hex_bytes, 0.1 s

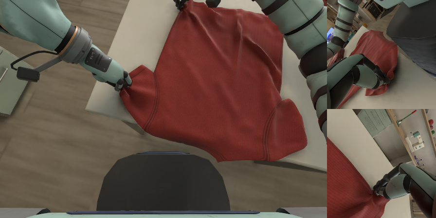R 49 346 426, 5 98 20, -92 -4 40, 0, tips 10 35 104, 18 38 104, 3 43 107. L -109 338 150, 0 100 0, -96 0 28, 0, tips 10 -39 103, 17 -33 102, 3 -42 106. Base. Head 0 54. Camera 371, 0 96 27, 100 0 0

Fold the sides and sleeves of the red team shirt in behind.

7FC8007FB800800800FFF80080080080080080080080080081A8237FC8067FE7DAFE9800800800800800800800800800800800800800800
